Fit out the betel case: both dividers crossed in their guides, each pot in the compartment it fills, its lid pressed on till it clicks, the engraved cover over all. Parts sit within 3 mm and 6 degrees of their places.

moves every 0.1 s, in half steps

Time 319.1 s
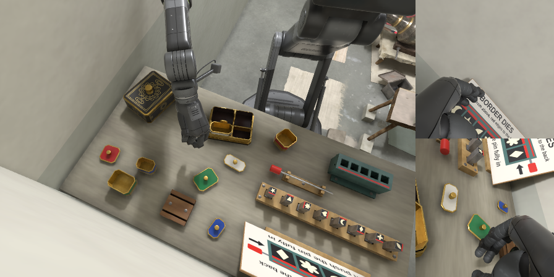C566 R490674330479597492549504413016t515532625i524562625m506563626r490541566l479539560e483621430 L654621288401499487487504599096t515512623i521394624m504394625r487393622l472396602e702656389

R447500479492534499500
R449498478492534497500
R449498480490534499500
R451500480490536499500
R453502482492534499500
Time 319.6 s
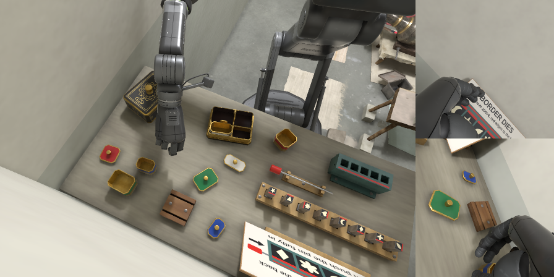C566 R477675324478597491521496402016t515532625i524562625m506563626r490541566l479539560e485625429 L654621288401499487487504599096t515512623i521394624m504394625r487393622l472396602e702656389

R455502482492534501500
R457504483492534503500
R459502483491534505500
R457504483491534505500
R455508482493534505500
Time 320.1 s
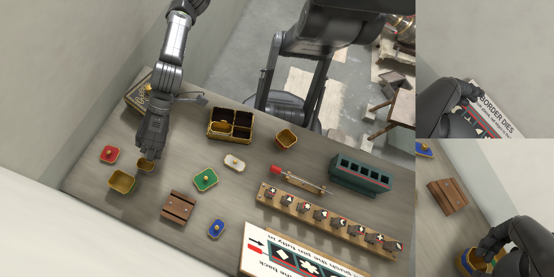C566 R464676320474596491489488401016t515532625i524562625m506563626r490541566l479539560e489632425 L654621288401499487487504599096t515512623i521394624m504394625r487393622l472396602e702656389

R457510481492532503500
R472516488494522503500
R487518494496514503500
R496510499
hold
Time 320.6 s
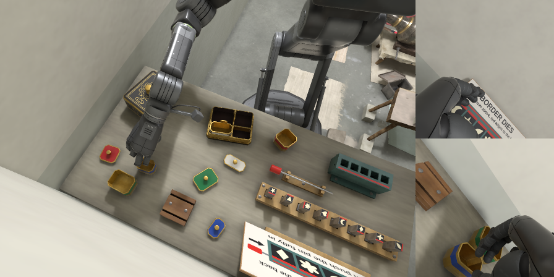C566 R457680317471595492471483406016t515532625i524562625m506563626r490541566l479539560e494637420 L654621288401499487487504599096t515512623i521394624m504394625r487393622l472396602e702656389

hold
R502498500
R502502500
R502518500500502502500
R502530500
R504532501500502500500
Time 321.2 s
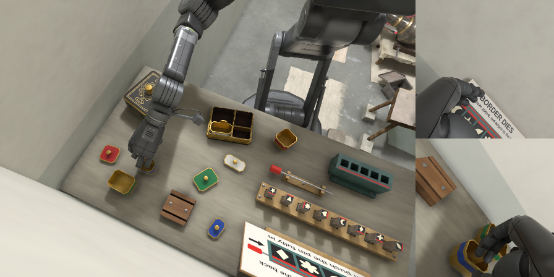C566 R457685317470595493470483406016t515532625i524562625m506563626r490541566l479539560e495639419 L654621288401499487487504599096t515512623i521394624m504394625r487393622l472396602e702656389

R502524502
R502514502
hold
hold
R500498500t500504500i500497500m500496500
Rt500506500i500495500m500494500
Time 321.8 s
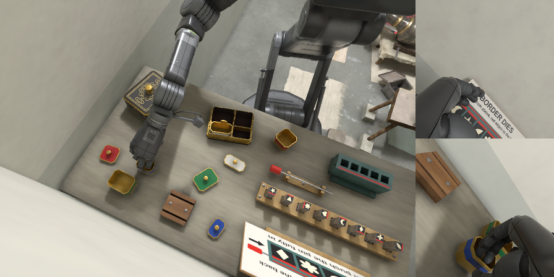C566 R457688317470595493470483406013t515533625i524561625m506561626r490541566l479539560e496640419 L654621288401499487487504599096t515512623i521394624m504394625r487393622l472396602e702656389

Ri500495500
R502498500t500505500i500495500m500494500
Rt500505500i500495500m500494500
Rt500505500i500495500m500494500
R502496500t500502499i500497500m500498499
